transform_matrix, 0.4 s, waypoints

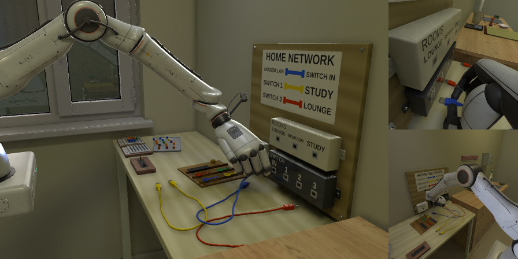R 823 -142 69, 44 -3 -90, -7 -100 0, 2, tips 24 50 154, 26 80 157, 9 64 88, -15 61 79, -32 60 71. Base. Camera 261 -917 462, 38 89 -26, 92 -40 0
matrix: 0.897 -0.068 0.437 0.823 -0.062 -0.998 -0.027 -0.142 0.438 -0.003 -0.899 0.069; gripper: 0.002; thumb: 0.024 0.050 0.154; index: 0.026 0.080 0.157; middle: 0.009 0.064 0.088; ring: -0.015 0.061 0.079; little: -0.032 0.060 0.071
base: 0.000 0.000 0.000

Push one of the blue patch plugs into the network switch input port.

matrix: 0.897 -0.068 0.437 0.838 -0.062 -0.998 -0.027 -0.142 0.437 -0.003 -0.899 0.068; gripper: 0.000; thumb: 0.025 0.057 0.151; index: 0.027 0.072 0.153; middle: 0.009 0.065 0.088; ring: -0.015 0.062 0.078; little: -0.031 0.060 0.071
